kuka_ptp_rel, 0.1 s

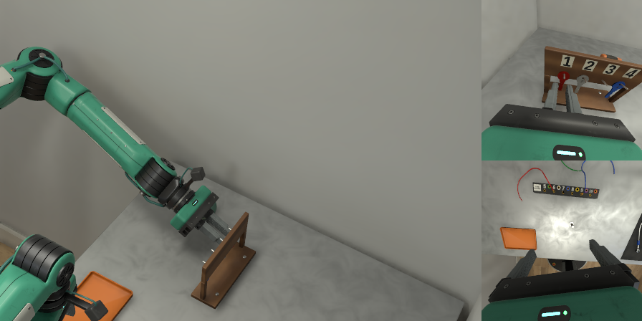R joints 104 20 -87 94 -76 96 -105, 556 -17 234, 0 0 -100, 0 -100 0, 110. L joints 68 67 -85 91 -142 12 46, 753 428 52, 88 -25 -40, -27 -96 1, 17. Torso joints 543. Base. Camera 952 -682 1438, -12 69 -71, 96 25 8

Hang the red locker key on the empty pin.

L: PTP_REL {A1 0.07, A2 -0.39, A3 -0.08, A4 -0.49, A5 0.17, A6 -0.08, A7 -0.19}
